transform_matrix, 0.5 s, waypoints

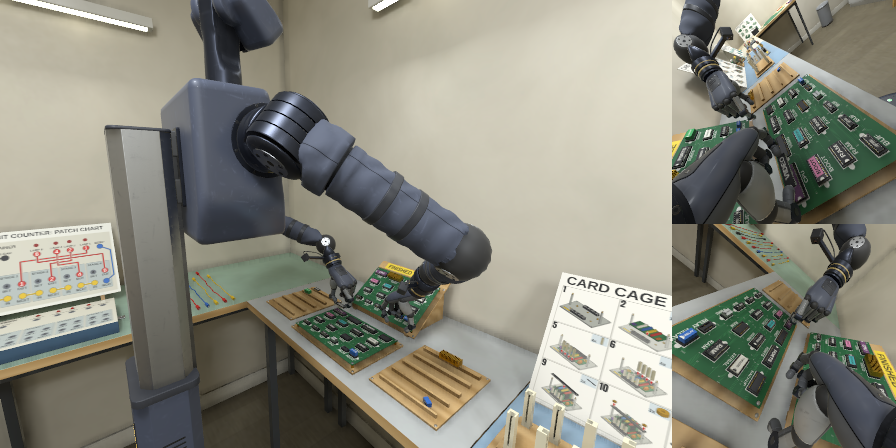R 480 -102 46, 0 0 -100, -1 100 0, 40, tips 15 9 115, 15 84 116, 7 44 75, -10 40 66, -21 39 60. L 437 110 43, 0 0 -100, -1 100 0, 29, tips 16 -18 107, 16 -78 108, 6 -45 63, -10 -42 56, -22 -42 51. Base. Camera -169 -650 506, 60 78 -18, 79 -61 0
right matrix: -1.000 -0.015 0.001 0.480 -0.015 1.000 0.002 -0.102 -0.001 0.002 -1.000 0.046; gripper: 0.040; thumb: 0.015 0.009 0.115; index: 0.015 0.084 0.116; middle: 0.007 0.044 0.075; ring: -0.010 0.040 0.066; little: -0.021 0.039 0.060
left matrix: -1.000 -0.013 -0.003 0.437 -0.013 1.000 0.001 0.110 0.003 0.001 -1.000 0.043; gripper: 0.029; thumb: 0.016 -0.018 0.107; index: 0.016 -0.078 0.108; middle: 0.006 -0.045 0.063; ring: -0.010 -0.042 0.056; little: -0.022 -0.042 0.051
base: 0.000 0.000 0.000

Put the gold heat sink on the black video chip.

right matrix: -1.000 -0.031 0.002 0.504 -0.031 1.000 0.002 -0.240 -0.002 0.002 -1.000 0.045; thumb: 0.016 0.009 0.115; index: 0.015 0.085 0.117
left matrix: -1.000 -0.001 0.000 0.443 -0.001 1.000 -0.006 0.047 0.000 -0.006 -1.000 0.029; gripper: 0.014; thumb: 0.016 -0.024 0.105; index: 0.017 -0.069 0.106; ring: -0.010 -0.043 0.056; little: -0.022 -0.041 0.051
